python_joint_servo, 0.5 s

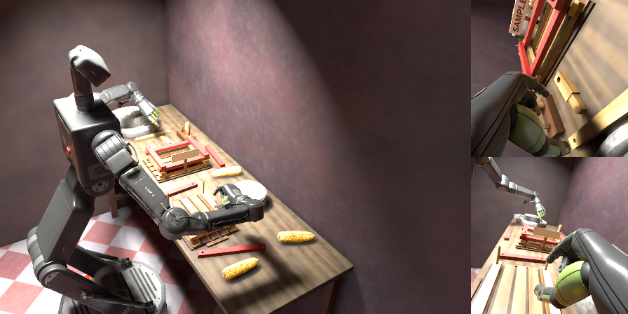R joints 25 55 -20 69 132 -98 -70, 392 -321 179, -28 62 -73, 31 78 54, 23, tips 15 20 124, 15 73 126, 7 43 74, -10 40 66, -22 39 60. L joints 33 60 -19 49 106 -82 -131, 488 530 112, 50 0 -87, -1 100 0, 53, tips 15 0 124, 15 -93 125, 6 -44 74, -10 -40 66, -21 -39 59. Torso joints 447. Base. Camera -263 -1386 1175, 48 70 -53, 84 -54 5
right.servo_j([0.445, 0.962, -0.353, 1.199, 2.307, -1.704, -1.223])
right.gripper.move(0.023)
right.move_thumb(0.015, 0.020, 0.124)
right.move_index(0.015, 0.073, 0.126)
right.move_middle(0.007, 0.043, 0.074)
right.move_ring(-0.010, 0.040, 0.066)
right.move_little(-0.022, 0.039, 0.060)
left.servo_j([0.577, 1.042, -0.326, 0.863, 1.847, -1.428, -2.282])
left.gripper.move(0.053)
left.move_thumb(0.015, 0.000, 0.124)
left.move_index(0.015, -0.093, 0.125)
left.move_middle(0.006, -0.044, 0.074)
left.move_ring(-0.010, -0.040, 0.066)
left.move_little(-0.021, -0.039, 0.059)
torso.move(0.447)
base.move(0.000, 0.000, 0.000)

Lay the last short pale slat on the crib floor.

right.servo_j([0.444, 0.962, -0.353, 1.201, 2.308, -1.704, -1.223])
right.move_little(-0.021, 0.039, 0.060)
left.servo_j([0.603, 0.963, -0.339, 0.707, 1.809, -1.414, -2.408])
left.gripper.move(0.052)
left.move_thumb(0.015, -0.001, 0.124)
